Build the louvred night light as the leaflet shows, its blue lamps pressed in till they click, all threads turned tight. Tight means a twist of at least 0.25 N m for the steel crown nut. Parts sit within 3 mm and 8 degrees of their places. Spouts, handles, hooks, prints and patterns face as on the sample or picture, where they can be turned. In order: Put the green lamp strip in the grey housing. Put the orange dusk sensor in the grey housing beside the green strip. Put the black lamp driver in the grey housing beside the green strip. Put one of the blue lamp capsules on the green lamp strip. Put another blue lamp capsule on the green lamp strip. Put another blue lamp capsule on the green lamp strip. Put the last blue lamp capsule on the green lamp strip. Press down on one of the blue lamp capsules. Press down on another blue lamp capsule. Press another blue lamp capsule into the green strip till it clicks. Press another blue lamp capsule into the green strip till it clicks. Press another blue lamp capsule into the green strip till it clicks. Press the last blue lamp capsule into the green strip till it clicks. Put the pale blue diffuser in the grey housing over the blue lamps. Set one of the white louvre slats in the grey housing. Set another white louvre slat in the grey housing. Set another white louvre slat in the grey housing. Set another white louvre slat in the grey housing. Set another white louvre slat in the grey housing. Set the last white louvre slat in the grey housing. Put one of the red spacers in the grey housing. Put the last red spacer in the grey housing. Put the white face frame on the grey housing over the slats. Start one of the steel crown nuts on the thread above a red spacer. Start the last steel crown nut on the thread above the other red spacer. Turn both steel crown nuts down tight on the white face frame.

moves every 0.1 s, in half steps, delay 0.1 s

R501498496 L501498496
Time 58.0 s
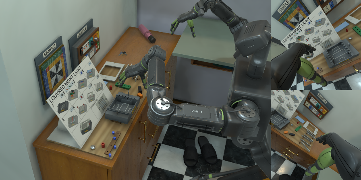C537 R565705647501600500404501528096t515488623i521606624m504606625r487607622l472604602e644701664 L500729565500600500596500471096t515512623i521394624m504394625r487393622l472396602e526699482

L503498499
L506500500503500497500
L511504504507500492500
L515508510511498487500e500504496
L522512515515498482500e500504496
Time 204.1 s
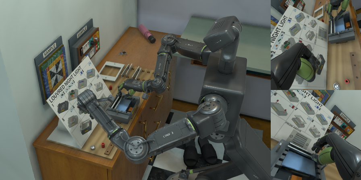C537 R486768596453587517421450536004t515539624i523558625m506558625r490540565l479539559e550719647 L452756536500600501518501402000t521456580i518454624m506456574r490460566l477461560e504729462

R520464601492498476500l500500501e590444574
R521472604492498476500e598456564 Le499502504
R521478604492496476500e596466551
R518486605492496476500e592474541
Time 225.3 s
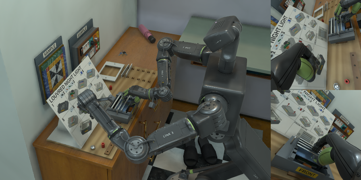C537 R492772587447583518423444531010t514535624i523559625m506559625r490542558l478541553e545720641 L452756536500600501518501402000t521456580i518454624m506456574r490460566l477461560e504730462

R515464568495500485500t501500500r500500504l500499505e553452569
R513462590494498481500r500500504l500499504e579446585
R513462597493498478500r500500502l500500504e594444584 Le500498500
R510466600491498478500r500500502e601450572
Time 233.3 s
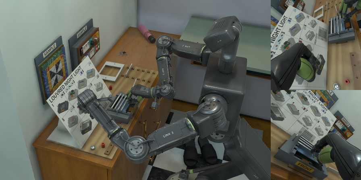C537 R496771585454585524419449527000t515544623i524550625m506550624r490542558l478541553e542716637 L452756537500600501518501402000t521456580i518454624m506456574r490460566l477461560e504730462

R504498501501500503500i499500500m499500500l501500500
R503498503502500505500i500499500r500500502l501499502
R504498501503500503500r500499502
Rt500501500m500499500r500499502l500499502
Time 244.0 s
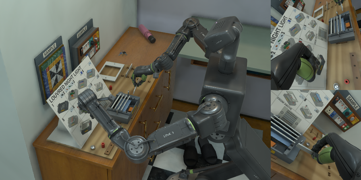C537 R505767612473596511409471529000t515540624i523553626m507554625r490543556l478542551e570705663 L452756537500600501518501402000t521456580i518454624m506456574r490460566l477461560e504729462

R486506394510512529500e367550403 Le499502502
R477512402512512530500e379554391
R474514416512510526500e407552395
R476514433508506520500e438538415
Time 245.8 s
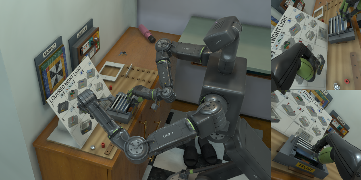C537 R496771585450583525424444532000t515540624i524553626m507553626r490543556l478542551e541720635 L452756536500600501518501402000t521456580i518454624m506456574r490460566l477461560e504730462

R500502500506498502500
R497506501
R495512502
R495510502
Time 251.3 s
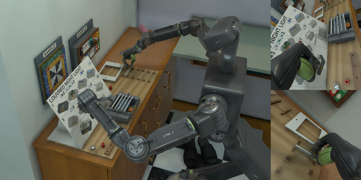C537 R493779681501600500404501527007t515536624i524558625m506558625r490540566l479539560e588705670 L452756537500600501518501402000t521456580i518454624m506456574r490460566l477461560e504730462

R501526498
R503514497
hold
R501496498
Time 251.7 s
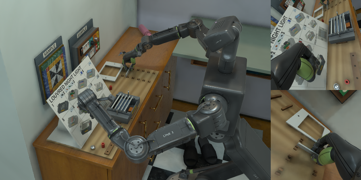C537 R494784681501600500404501528007t515536624i524558625m506558625r490540566l479539560e586707670 L452756537500600501518500402000t521456580i518454624m506456574r490460566l477461560e504730462

Rt500505500i500495500m500495500
hold
Rt500505500i500494500m500495500
Rt500503499i499498499m500499499
Rt501512495i498494497m500495497r500500498l500501498
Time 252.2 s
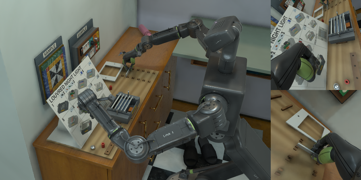C537 R493784681501600500404501527001t515538625i524554626m506554626r490540566l479539560e586707670 L452756537500600501518500402000t521456580i518454624m506456574r490460566l477461560e504730462

Rt502520492i498491496m499492495r500500497l501500497
R503494499t502521491i498490496m499491495l501500497
R503478499m499490495r500500497l501501497
R501460498i497490496r500500497l501501497
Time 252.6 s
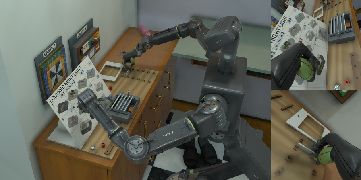C537 R493784681501600500404501527000t515540624i524554625m506554625r490540564l479539557e586707670 L452756537500600501518500402000t521456580i518454624m506456574r490460566l477461560e504730462

R501456496
R501464496r500500497l500500498
R501478498
Ri498489495r500501497l500500498
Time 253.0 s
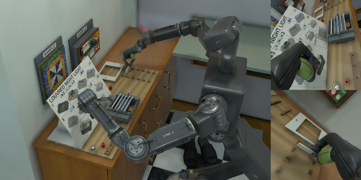C537 R493776681501600500404501527000t515540624i523554626m506554625r490540560l479540554e588704670 L452756537500600501518501402000t521456580i518454624m506456574r490460566l477461560e504730462

R503496499
hold
R502496494502502501500r500501498l500501499
R507490477503502503500e508490501
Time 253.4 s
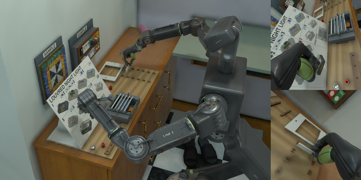C537 R493776681501600500404501528000t515540624i523554625m506554625r490541558l479540552e589704670 L452756537500600501518500402000t521456580i518454624m506456574r490460566l477461560e504730462

R514480456504500508500e522486504
R521470433504500512500
R528466414505502515500r499501499l500501499
R528462404505502515500
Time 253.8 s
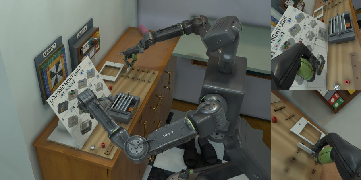C537 R495773672496600502404495528000t515540624i523554625m506554625r490542556l478541551e593702671 L452756537500600501518500402000t521456580i518454624m506456574r490460566l477461560e504730462

R526464401505502515500
R525470400505502515500
R523478398506500517500
R518484396506500517500e475502497
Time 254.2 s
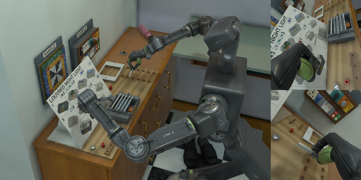C537 R500766652485599506406483529000t515540624i523554625m506554625r489543556l478542550e599704672 L452756537500600501518500402000t521456580i518454624m506456574r490460566l477461560e504730462

R514492394505502515500e450500492
R512496393505502515500e434502488
R512500393505500515500e422508481
R510502393507500515500e404516471
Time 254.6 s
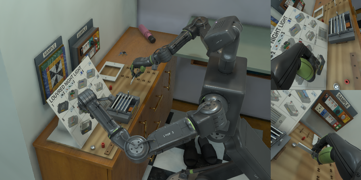C537 R503763630473596511409471529000t515540624i523554625m506554625r489543556l478542550e590704671 L452756537500600501518501402000t521456580i518454624m506456574r490460566l477461560e504730462

R508504394507502515500e389520459
R503508394507502515500e380526444
R499514395506502517500e381538430
R496522396507502515500e386548417
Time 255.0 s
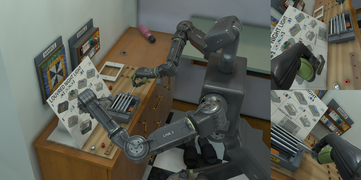C537 R504765605461590517414457527000t515540624i523554625m506554625r489543556l478542550e561711658 L452756537500600501518501402000t521456580i518454624m506456574r490460566l477461560e504730462

R494520402505502515500e400548407
R493518416506502513500e423542416
R495518434505500510500e446536427
R497516463
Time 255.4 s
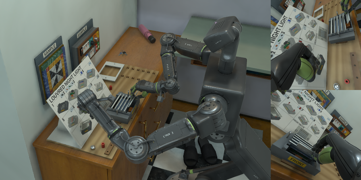C537 R502769588453585521419448526000t515540624i523554625m506554625r489543556l478542550e547718643 L452756537500600501518501402000t521456580i518454624m506456574r490460566l477461560e504730462

R498514489501500503500
hold
hold
R502498501
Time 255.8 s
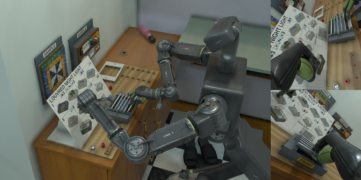C537 R500772583450584523420445525000t515540624i523554625m506554625r489543556l478542550e543722638 L452756537500600501518501402000t521456580i518454624m506456574r490460566l477461560e504730462

hold
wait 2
R501502503501500503500
R499508504
R494512504
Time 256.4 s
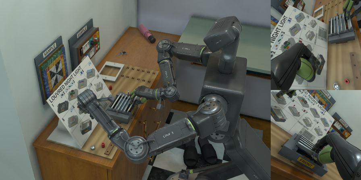C537 R500772583449583523421444525000t515540624i523554625m506554625r489543556l478542550e543723637 L452756536500600501518501402000t521456580i518454624m506456574r490460566l477461560e504730462

R495508502
R498504499
R501502498497498501500
R502502501495496502500
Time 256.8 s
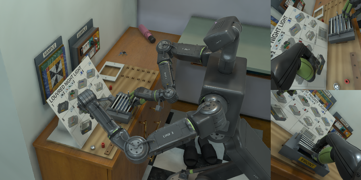C537 R499774583449583523421445525000t515540624i523554625m506554625r489543556l478542550e543723637 L452756537500600501518501402000t521456580i518454624m506456574r490460566l477461560e504730462

R501502503493496502500
R499502502
R501500503497498501500
R502498501
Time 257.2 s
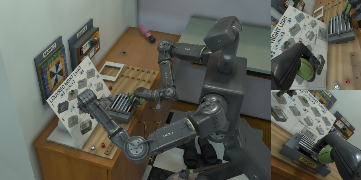C537 R499775583448583519421445525000t514540624i523554625m506554625r489543556l478542550e544724639 L452756537500600501518501402000t521456580i518454624m506456574r490460566l477461560e504730462

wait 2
Rt501515494i499492497m500493496
Rt500505498i500497499m500498499
Rt500499500i500501500m500501500
Rt500497500i500503500m500503500
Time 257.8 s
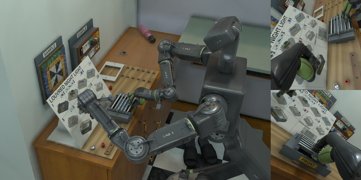C537 R499775583448583518421445525000t514539624i523554625m506554625r489543556l478542550e545723640 L452756537500600501518501402000t521456580i518454624m506456574r490460566l477461560e504730462

Rt500497500i500504500m500504500
Ri499503500
Ri500502500r500499502l500499501
Ri500501500
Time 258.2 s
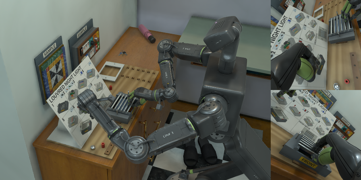C537 R499775583448583518421445525006t514536624i523558625m506558625r489543556l478542550e545723640 L452756536500600501518501402000t521456580i518454624m506456574r490460566l477461560e504730462

R504496501t501499500m500501500r500499504l500499503
R509486499l501499503
R512472502499500497500t500493500i501506500m500506500r500499506l501499506
R497456520497500490500t500490500i501509500m500509500e514458526
